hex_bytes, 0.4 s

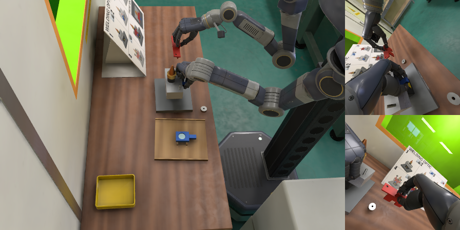R 81 960 1012, -38 93 -3, -92 -38 -6, 1, tips 15 37 124, 25 53 125, 7 54 125, -10 43 56, -22 42 50. L 106 1006 835, -20 98 -1, 8 1 -100, 14, tips 15 -32 125, 24 -61 126, 7 -61 126, -10 -40 66, -21 -39 59. Base. Camera 1093, 4 83 56, 100 -5 0

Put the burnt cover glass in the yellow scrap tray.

7FB800801800800800FFF80080080080080080080080080080080080080080080082B7FD7FA800800800FFF81B7267B27EE8847D57F08807D18018017BE8097FF7D3800800800
